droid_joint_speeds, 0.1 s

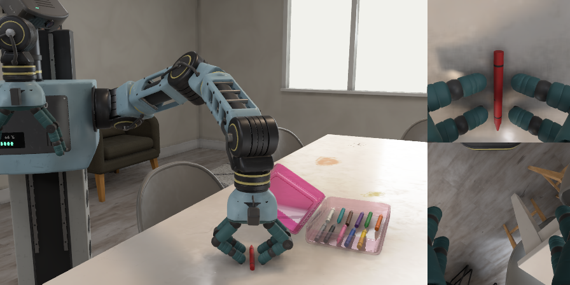R joints 115 10 -82 96 116 -98 0, 344 45 163, 0 0 -100, 0 100 0, 112, tips 19 -66 131, 19 66 131, -19 66 131, -19 -66 131. L joints -61 143 23 54 -40 70 -111, 574 445 -8, 1 0 -100, -25 -97 0, 20, tips 19 18 109, 19 -18 109, -19 -18 109, -19 17 108. Torso joints 482. Camera 1244 252 336, -96 18 -19, 19 98 -1

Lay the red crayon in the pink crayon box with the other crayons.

[0.00, 0.00, 0.00, -0.01, 0.00, 0.00, 0.00, 0.00, 0.000, 0.000, 0.000, 0.000, 0.000, 0.000, 0.000, 0.000, 0.000, 0.000, 0.000, 0.000, 0.06, 0.00, 0.01, -0.02, -0.01, 0.07, -0.01, 0.82, 0.000, 0.000, 0.000, 0.000, 0.000, 0.000, 0.000, 0.000, 0.000, 0.000, 0.011, 0.011, -0.001]
